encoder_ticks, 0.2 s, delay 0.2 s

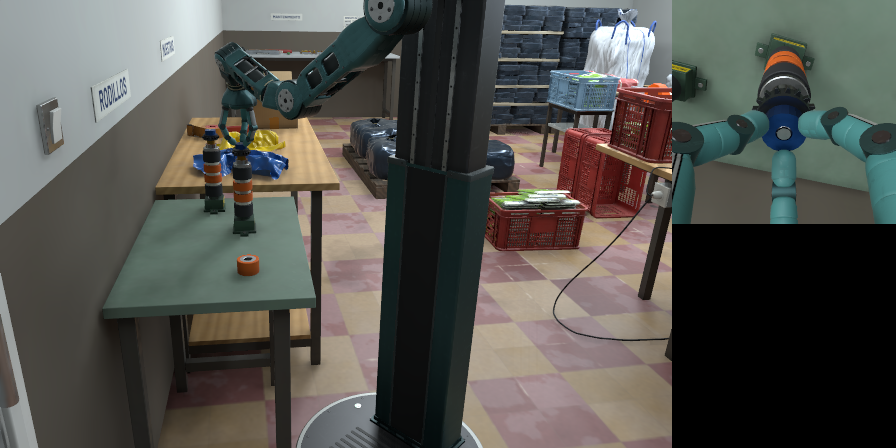R joints 88 47 68 -32 -89 -131, 41 -567 277, 1 -1 -100, 80 60 0, 25, tips 0 -21 152, 18 10 152, -18 10 152. Torso joints 766. Base. Camera 1015 725 636, -68 -64 -36, -69 73 2
3051,2577,2818,1689,1041,556,25,0,-21,152,18,10,152,-18,10,152,766,0,0,2048

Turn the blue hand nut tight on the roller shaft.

3034,2740,2467,1586,876,1061,25,0,-21,153,18,11,153,-18,10,153,765,0,0,2048
